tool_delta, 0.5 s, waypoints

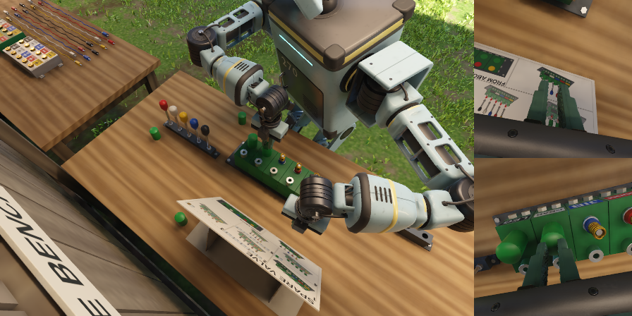R 85 748 516, 1 100 0, 80 -1 -60, 15. L 154 733 219, 0 100 0, 85 0 -52, 14. Base. Camera 904, -3 85 52, 100 3 0

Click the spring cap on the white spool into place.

R500500516500500500499 L499500502500500500500 B500500500
